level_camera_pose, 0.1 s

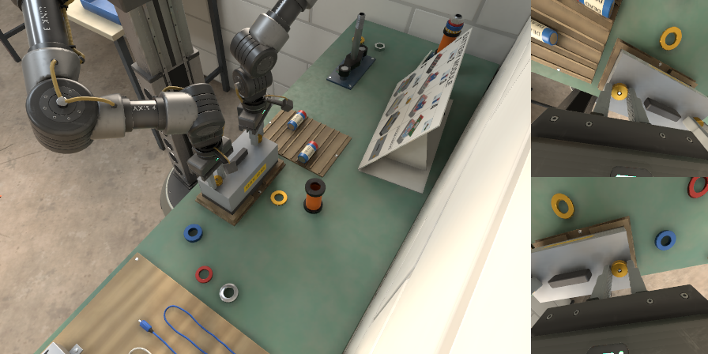R -158 785 549, 0 100 0, -58 0 -81, 27. L -55 785 691, -1 100 0, -39 0 -92, 27. Base. Camera 1708, -3 82 57, 100 4 0
R460696387500600500442500419027 L486696423499600500461500408027 B500500500

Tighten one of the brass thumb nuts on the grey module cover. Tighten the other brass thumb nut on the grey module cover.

R460696387500600500441500419000 L486696423499600500460500408000
